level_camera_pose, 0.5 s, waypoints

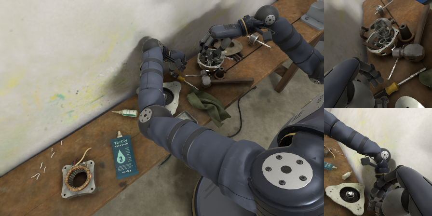R 146 580 584, -46 86 -20, -89 -46 6, 10, tips 15 34 125, 24 60 126, 7 59 126, -10 40 66, -22 39 60. L 46 730 640, 8 100 -4, -66 3 -75, 26, tips 15 -25 124, 23 -66 125, 6 -67 125, -10 -42 59, -22 -40 53. Base. Camera 783, -3 85 53, 100 3 0
R536645396454586480411454506010t500500500i500500500m500500500r500500500l500500500 L511683410508600496434503425026t500500500i500500500m500500500r500500500l500500500 B500500500

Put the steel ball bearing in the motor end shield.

R536645396454586480411454506011t500499500i499500500 L504677397505600499414504450026t500499500i500499500m500499500r500501506l500501505
